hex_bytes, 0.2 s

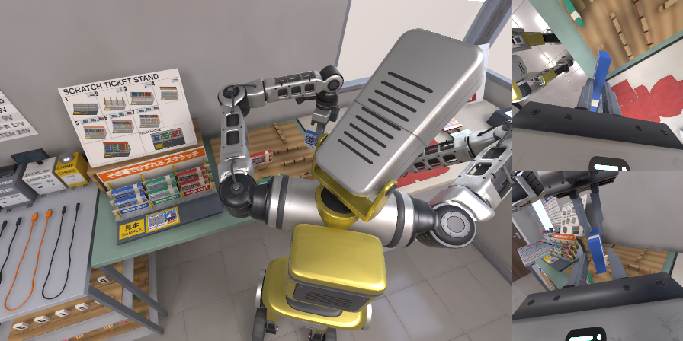R 261 618 651, -88 1 48, 48 0 88, 34. L 207 586 681, 1 100 0, 48 0 88, 17. Base. Camera 852, -2 75 66, 100 3 0

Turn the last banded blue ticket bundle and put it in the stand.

8028006BD800800800AFE800800800800800800FFE800800800
